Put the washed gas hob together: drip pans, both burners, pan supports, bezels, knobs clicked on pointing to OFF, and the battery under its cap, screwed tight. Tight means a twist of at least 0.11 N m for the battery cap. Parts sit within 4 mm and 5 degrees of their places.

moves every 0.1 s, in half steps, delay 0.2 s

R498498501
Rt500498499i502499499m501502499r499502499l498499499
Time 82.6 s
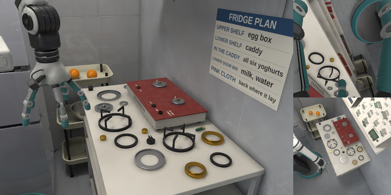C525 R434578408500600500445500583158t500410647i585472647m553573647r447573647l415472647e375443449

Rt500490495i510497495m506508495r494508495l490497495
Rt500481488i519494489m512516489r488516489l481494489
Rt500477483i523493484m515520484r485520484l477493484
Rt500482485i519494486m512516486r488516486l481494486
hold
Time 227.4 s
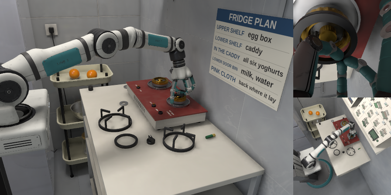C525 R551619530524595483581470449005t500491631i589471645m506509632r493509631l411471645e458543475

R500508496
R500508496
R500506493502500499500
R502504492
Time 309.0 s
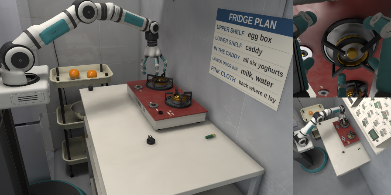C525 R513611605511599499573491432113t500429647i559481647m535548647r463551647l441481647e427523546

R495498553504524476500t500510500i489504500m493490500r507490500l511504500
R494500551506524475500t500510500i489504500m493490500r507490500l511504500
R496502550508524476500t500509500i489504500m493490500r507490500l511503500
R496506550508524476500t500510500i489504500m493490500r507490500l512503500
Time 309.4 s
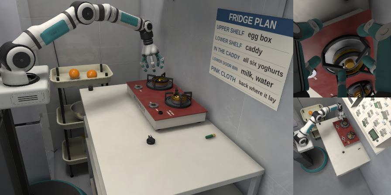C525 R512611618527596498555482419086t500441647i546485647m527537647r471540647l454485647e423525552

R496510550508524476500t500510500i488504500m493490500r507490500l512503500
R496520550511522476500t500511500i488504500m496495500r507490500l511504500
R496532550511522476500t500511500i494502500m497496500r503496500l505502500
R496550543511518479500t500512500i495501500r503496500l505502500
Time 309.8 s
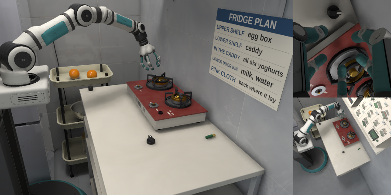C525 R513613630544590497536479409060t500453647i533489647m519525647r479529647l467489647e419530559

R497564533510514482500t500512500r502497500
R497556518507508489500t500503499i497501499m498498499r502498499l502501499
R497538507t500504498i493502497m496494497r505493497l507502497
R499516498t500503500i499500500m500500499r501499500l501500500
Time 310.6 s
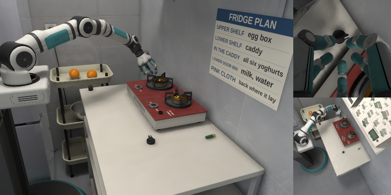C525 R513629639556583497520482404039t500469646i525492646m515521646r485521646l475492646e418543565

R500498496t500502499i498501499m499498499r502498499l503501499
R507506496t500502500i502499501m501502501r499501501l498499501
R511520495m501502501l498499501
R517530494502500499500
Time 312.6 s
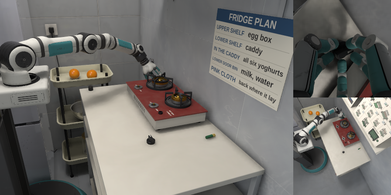C525 R521643639557582497520483404029t500478647i522493647m513518647r487518647l478493647e422563565

Rt500505500i495502500m500501500r504495500l505502500
Rt500505500i495502500r504495500l506502500
Rt500505500i495502500r504495500l506502500
Rt500500499i500500499r504493498l506502499
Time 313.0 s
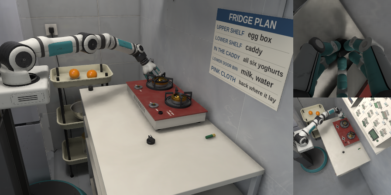C525 R521643639557582497520483404020t500483647i517494647m512517647r491513648l483495647e422563565

Rt500499499r505492498l501500499
Rr505491500
Rt500505499i493502498m498496498r502496497l505502497
Rt500508497i490504496m496494496r502495495l508503496
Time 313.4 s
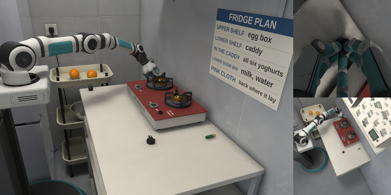C525 R521643639557582497520483404016t500484647i517494647m512518647r494509648l487495647e422563565

Ri490503496m496494497
Ri491501496r503494495
Rt500504498i491499497
hold
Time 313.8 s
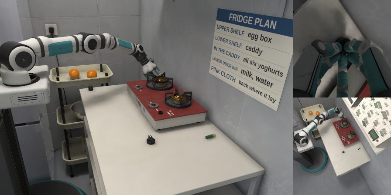C525 R521643639557582497520483404011t500486646i516497647m510513645r494509647l490497645e422563565

Ri491499496l505500498
hold
hold
R491500494
R484500493
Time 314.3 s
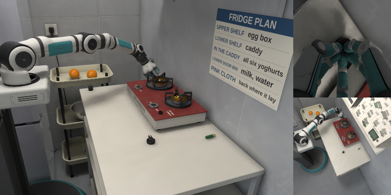C525 R521643639557582497520483404011t500486647i515496647m509513644r494509647l490497646e422563565

R479500497i492501497l504502498
R478500495
R477500493t500504498i494502497
R472500494r503496497
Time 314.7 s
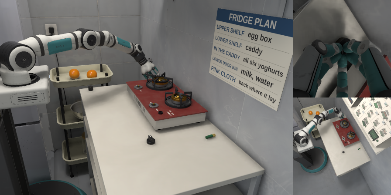C525 R518643638557582497520483404008t500488646i514496647m509513644r495507646l492498645e421556566

R465500493i493501496r503495497
R462500493
R460500492
R460500492
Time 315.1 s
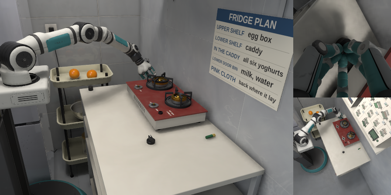C525 R511643638557582497520483404008t500488646i514497646m509513644r496508646l491497645e419548566

R461500494
R459500495
R466500495
R482500495
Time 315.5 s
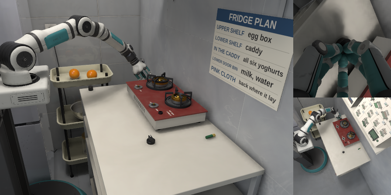C525 R503643637557582497520483404009t500488646i514497646m509513644r496508646l491497645e415540567

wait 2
R499498498500500500500
hold
Rl503501498
Rr503494497
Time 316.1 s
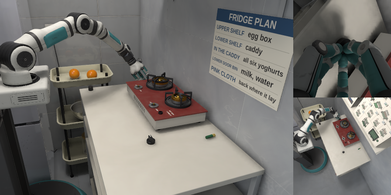C525 R501642637557582497520483404010t500487646i513497646m510513645r496508646l491497645e414539567

hold
Rt500501499i496500498m500501500r502495497l501501499
hold
Rr503495497
hold
hold
hold
Rl501501499
hold
hold
hold
hold
hold
hold
hold
hold
hold
hold
hold
hold
Rl501501499
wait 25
Rr504495497
hold
hold
hold
R496490498i497500499r503496498l500501500
R493482497t500495501i503498500m503504501r498503499l493498501
R493478497500498504500t500486501i513495501m507509502r490512500l483495502
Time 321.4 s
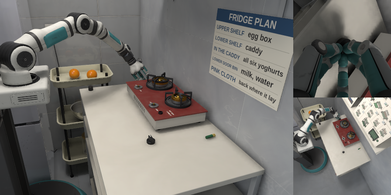C525 R500642637557582497520483404009t500487646i513497646m510514645r497508646l490497645e414538567

R496480498501498509500t500482501i518493502m508511502r486518501l479493502
R504484495498496515500t500485500i515495501m507509501r488516501l483495501
R509486492498492523500t500492500
R511488491499492529500i504499500r496504500l496499500
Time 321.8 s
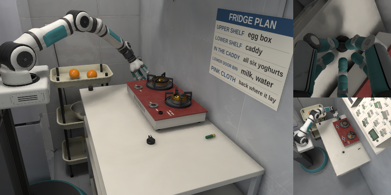C525 R500638637551586498523484404040t500471647i527491647m517523646r486522646l472491647e415536565

R509486492500490531500
R509488492499490529500
R510488494500490526500r499500500l501500500
R506492494501492521500r499500500
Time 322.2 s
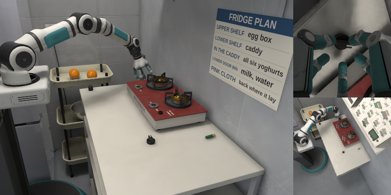C525 R502636636531595500533489406047t500468647i530490647m519526646r483526646l469490647e420540562

R504492495501496513500r499500500
hold
hold
hold
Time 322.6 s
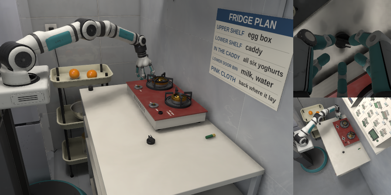C525 R503635635521598502537494408047t500468647i530490647m519526646r482526647l469490647e424546561

hold
hold
hold
R499496494
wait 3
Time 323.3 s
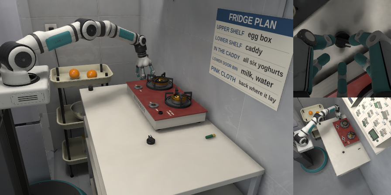C525 R503635635521598502537494407048t500468647i530490647m519526646r482526647l469490647e423545561

R507504500
R514512503
R510522501
R502526499
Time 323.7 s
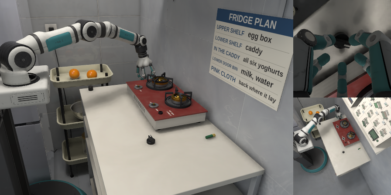C525 R504637636521598502537494407048t500468647i530490647m519526646r482526647l469490647e424550562

R498526497
R498522497
R498518497
R495514496t500502500i498500500m499499500r501499500l502500500
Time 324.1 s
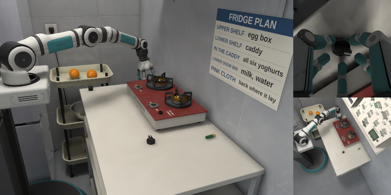C525 R505643636521598502537494407048t500468647i530490647m519526646r482526647l469490647e425555562

R488508496499498503500t500504500i496501500m497497500r502497500l504501500
R483500496500498504500t500503499i495501498m497496498r503496498l505501498
R477500498499500510500t500504499i493502498m496495498r504494498l506502498
R470500498499500517500t500504499i494502498m496495498r504495498
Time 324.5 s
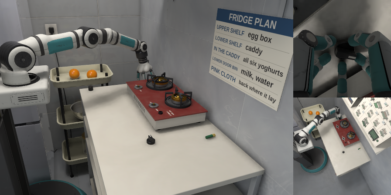C525 R503646636519598502538494408042t500471646i527491646m517524646r483523646l473491646e425555562

R466502495498500520500t500503499
R468502494498496520500i497501499
R472502494498486515500t500502499
R478504495498474508500l502501500
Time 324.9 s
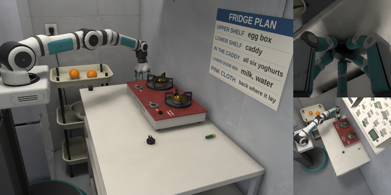C525 R496646636506600501540499408034t500474646i523493645m514521645r486519645l477493644e425559562

R478504495498468504500m500497499r501498499
R478504495499464503500
R478504495499464503500i498500500
R480504494498466504500
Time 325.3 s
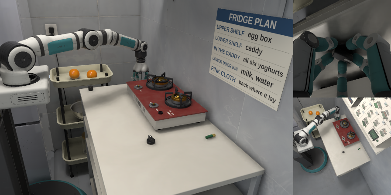C525 R492646636502600501560500420034t500474645i523493644m514521645r486519645l477493645e425556562

R483504496499474503500
R488504496499484503500
R491504496498492501500
Rt500501500i498500500m500498500r501499500
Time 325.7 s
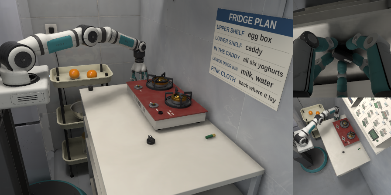C525 R490646636500600501574500433034t500474645i523493644m514521645r486519645l477493645e424553563

Ri499500500m500499500l501500500
Rt500499500i501500500m500501500r500501500l499500500
hold
Rt500498500i501499500m501501500r499501500
Ri501499501l498499500
Ri501499500r499501500
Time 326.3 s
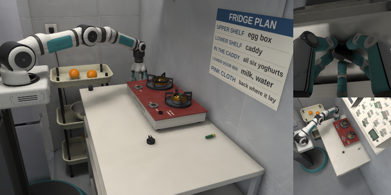C525 R489646636500600500575500433036t500473645i524493644m514522645r486520645l476493645e424553563

hold
hold
hold
R498484497
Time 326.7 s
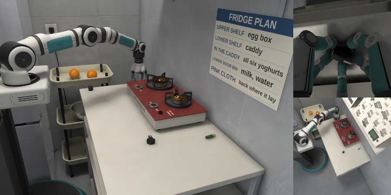C525 R489647636500600500575500433038t500472646i526492644m515522645r484521645l474492645e424553563

R498470497
R498464497t500499500i501500501m501501500r499501500l498499500
R498466497500506500500t500499501i503499502m502501501r499502501l499499501
R498480497500540500500l499499501
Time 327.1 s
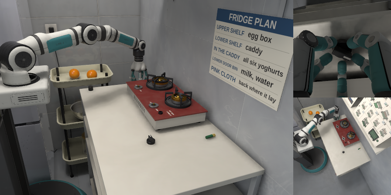C525 R489642636500600500575500433038t500472646i526492644m515522645r484521645l474492645e424550562

R499492498500578500500t500504499i496501499m497495499r503496499l505502499
R498498497500594500500t500501500i500500501m501500501r499501501l500500501
R498498497500596500500t500503499i496501499m498497499r502497499l504501499
R501496497500596500500t500508497i488504495m494491495r507491495l511504495
